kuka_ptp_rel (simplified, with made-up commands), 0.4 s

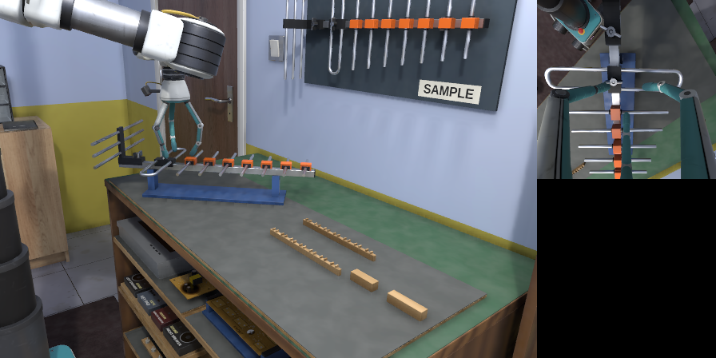R joints 72 27 -88 113 72 -91 70, 486 -1 127, 0 0 -100, 96 27 0, 70, tips 0 -42 199, 36 20 199, -36 21 199. Torso joints 485. Base. Camera -57 -1120 453, 58 75 -32, 79 -61 2

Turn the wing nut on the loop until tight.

PTP_REL {A1 -0.19, A2 -0.69, A3 -0.12, A4 0.57, A5 -0.23, A6 -0.31, A7 1.22}
GRIP(72.2)
